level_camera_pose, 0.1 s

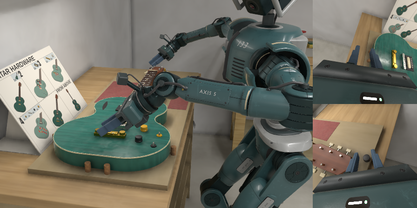R -18 558 1882, -77 58 -26, -32 0 95, 36. L -133 418 820, -79 61 12, 15 0 99, 31. Base. Camera 616, 0 39 92, 100 -1 0
R495639721423558474468500595036 L467604455421561512515500599031 B500500500

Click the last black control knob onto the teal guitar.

R495642720422557474468500595036
